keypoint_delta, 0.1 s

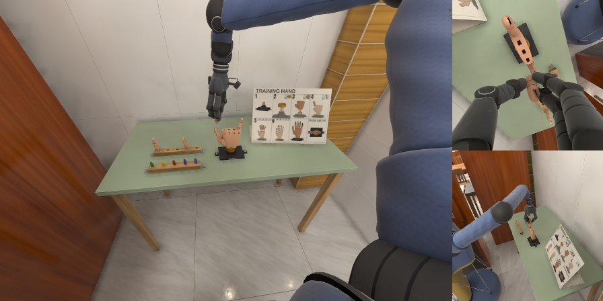R -38 337 666, -9 100 -3, -39 -6 -92, 4, tips 0 -11 176, 15 17 178, -15 13 177. Base. Head -18 39. Camera 562, 0 64 77, 100 0 0

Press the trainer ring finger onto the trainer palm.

R547477498498501492502501500t500527485i500476489m500479490 B500500500 E501500
